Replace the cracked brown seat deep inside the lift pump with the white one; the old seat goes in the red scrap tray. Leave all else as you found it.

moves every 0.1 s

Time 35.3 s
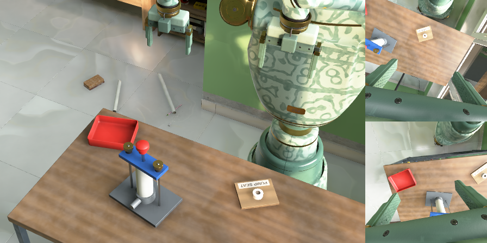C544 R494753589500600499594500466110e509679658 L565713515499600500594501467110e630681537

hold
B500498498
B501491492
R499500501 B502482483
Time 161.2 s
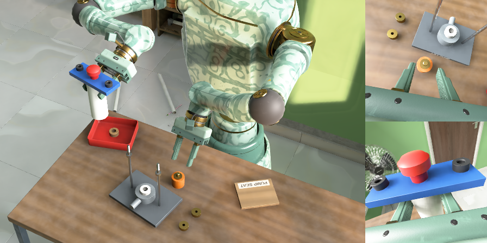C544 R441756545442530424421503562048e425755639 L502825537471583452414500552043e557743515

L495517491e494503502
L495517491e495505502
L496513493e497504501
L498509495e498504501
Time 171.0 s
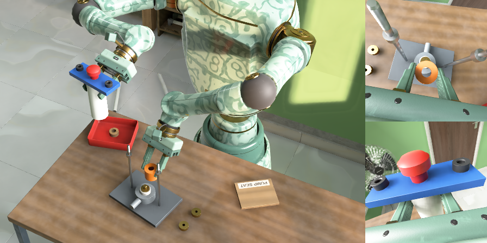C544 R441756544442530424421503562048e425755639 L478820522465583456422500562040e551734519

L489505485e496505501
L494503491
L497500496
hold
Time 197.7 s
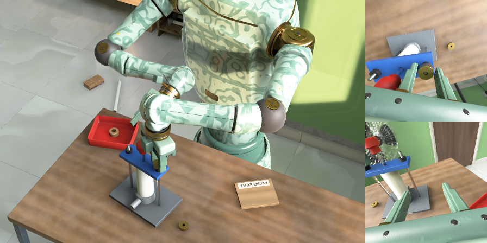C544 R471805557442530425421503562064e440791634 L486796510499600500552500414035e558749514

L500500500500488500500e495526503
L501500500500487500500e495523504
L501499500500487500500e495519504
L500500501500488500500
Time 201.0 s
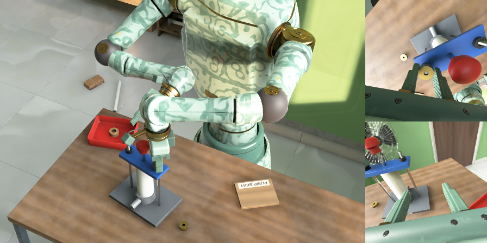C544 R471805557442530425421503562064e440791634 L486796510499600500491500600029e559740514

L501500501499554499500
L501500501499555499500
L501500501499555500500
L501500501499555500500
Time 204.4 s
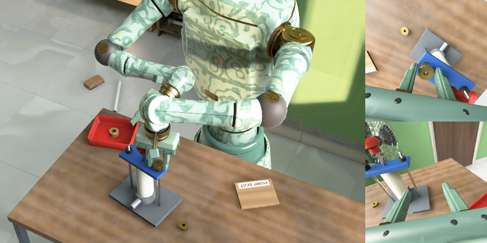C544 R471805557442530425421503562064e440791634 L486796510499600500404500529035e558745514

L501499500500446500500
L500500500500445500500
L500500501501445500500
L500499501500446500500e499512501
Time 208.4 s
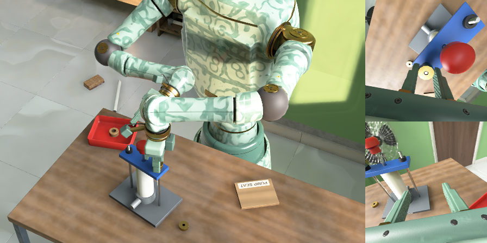C544 R471805557442530425421503562064e440791634 L486797510499600500529500596029e558738515

L501500501499556500500
L501500501499555500500
L501500501499554500500
L501500501499555499500
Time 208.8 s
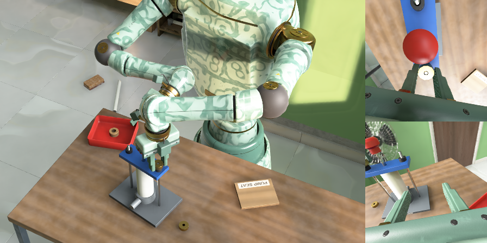C544 R471805557442530425421503562064e440791634 L486797510499600500590501544029e558737515

L501500501499555499500
L501500501500553500500
L501500501500534500500
hold
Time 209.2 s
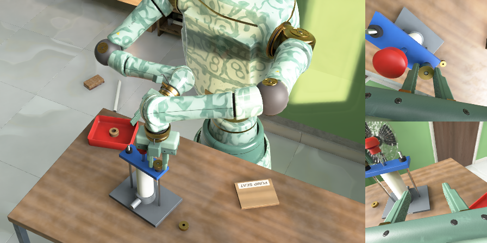C544 R471805557442530425421503562064e440791634 L486797510499600500598501478029e558735515

L501500501500502500500
hold
hold
L501500501500499500510
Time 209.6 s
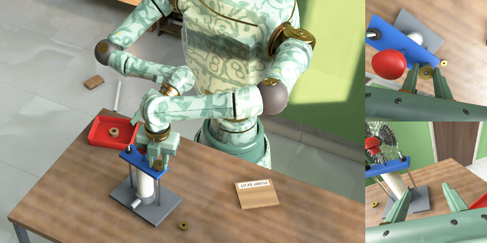C544 R471805557442530425421503562064e440791634 L486797510499600500596501473029e558735515

L501500501500499500506
hold
hold
L500499500500498500500
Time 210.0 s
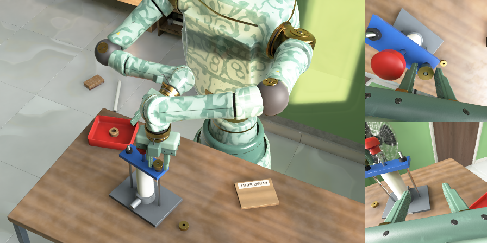C544 R471805557442530425421503562064e440791634 L486797510499600500596501474035e558735515

L500499500500480500500
L500499501500458500500
L500499501500447500500
L501499501500445500500
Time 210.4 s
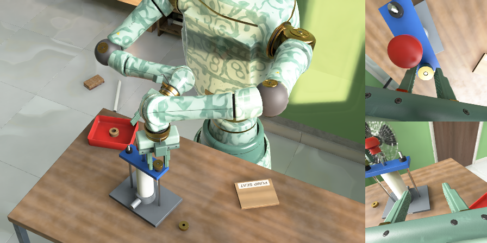C544 R471805557442530425421503562064e440791634 L486797510500600500597500524035e558736515

L501500500500445500500
L500500500500445501500
L500500501500446501500e501509498
L500499501501445500500
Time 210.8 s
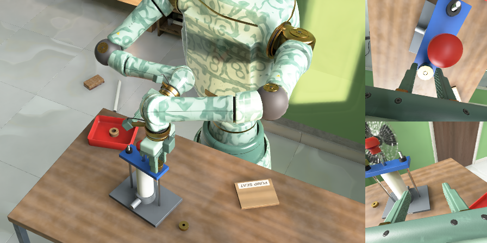C544 R471805557442530425421503562064e440791634 L486797510500600500548501588035e558738515

L500499500501445500500
L500500500500446500500
L501500501500446500500
L501500500500446501500
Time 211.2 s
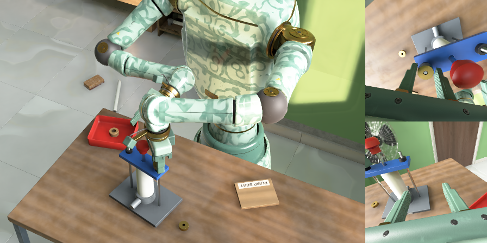C544 R471805557442530425421503562064e440791634 L486797510500600500459500591035e558741514

L500499500500445501500
L500499501500445500500
L500500501500446500500
L500499500501446500500
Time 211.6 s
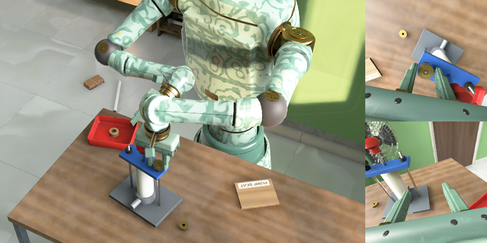C544 R471805557442530425421503562064e440791634 L486797510500600499409500542035e558744514

L501499500501445500500e500512499
L501500500500445500500
L500500500500445500500
L500499501500445500500
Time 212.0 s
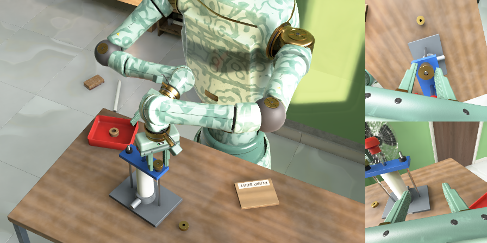C544 R471805557442530425421503562064e440791634 L486797510500600500408500462035e558748514

L501500501500445500500
L500500501500445501500
L500499500501445501500
L501499501501445500500
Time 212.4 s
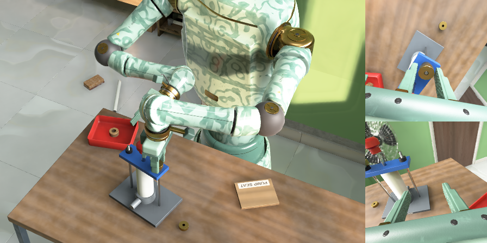C544 R471805557442530425421503562064e440791634 L486797510499600500476500403035e558753514

L501500501501446500500
L500500501500446500500
L500500500500451500500
L500499500500455500500e496515504
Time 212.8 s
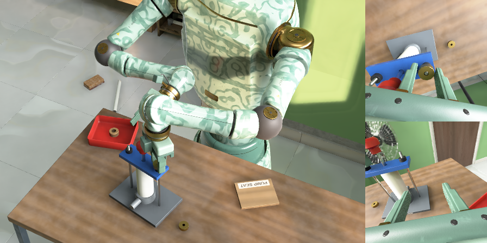C544 R471805557442530425421503562064e440791634 L486797510500600500550500414035e557756514

L500499500500464500500e494524507
L500500500500481500500
hold
hold
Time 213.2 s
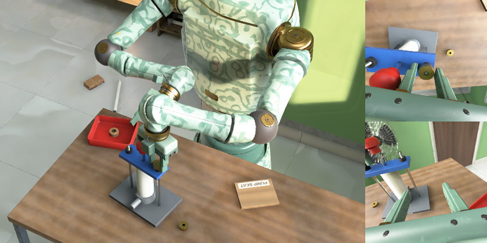C544 R471805557442530425421503562064e440791634 L486797510500600500570500429035e555763516

L501499501
hold
hold
L500500500500500500491
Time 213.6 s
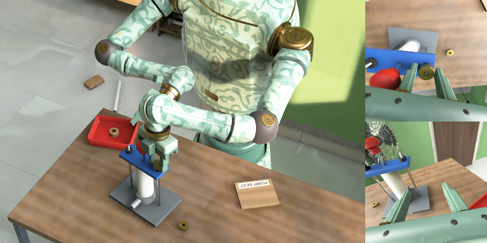C544 R471805557442530425421503562064e440791634 L486797510500600500570500429035e555763516

hold
hold
hold
L500499500500509500500
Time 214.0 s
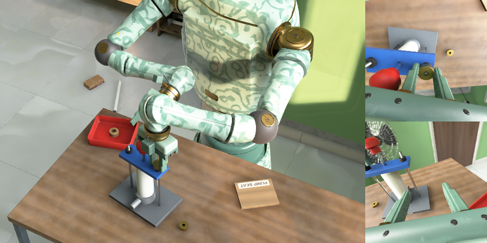C544 R471805557442530425421503562064e440791634 L486797510500600500569500428029e555763516

L501499500500530500496e504490497
L501499500500547500500e506482495
L501499501500553500500
L500499501499555500500
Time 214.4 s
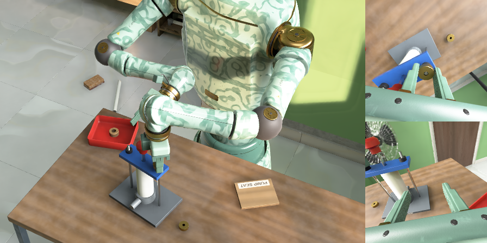C544 R471805557442530425421503562064e440791634 L486797510499600500508500400029e557757515

L500499501499555500500
L500499501499555500500
L500499501499554500500
L501500501499555500500
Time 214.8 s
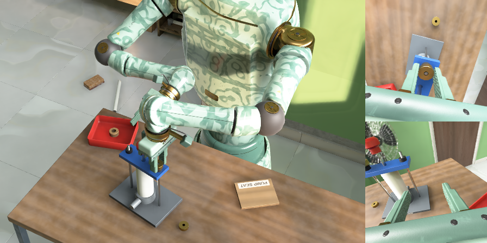C544 R471805557442530425421503562064e440791634 L486797510499600501440500420029e558752514

L501500501498555500500
L501500501498554500500
L500500501499555500500
L501500501499555499500
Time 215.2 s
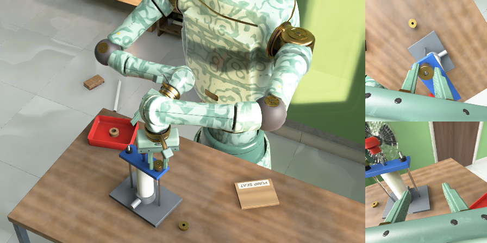C544 R471805557442530425421503562064e440791634 L486797510499600500400499490029e558748514

L501500501499554499500
L501500501500554500500
L501500501500555500500
L501500501499555499500
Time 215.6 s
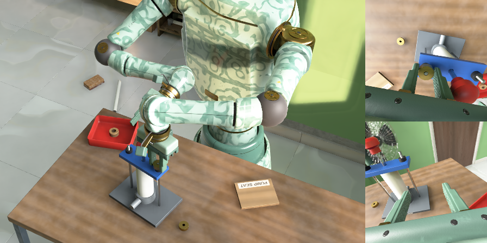C544 R471805557442530425421503562064e440791634 L486797510499600500425499566029e559744514

L501500501499555499500
L501500501499555500500
L501500501499555500500
L501500501499555499500
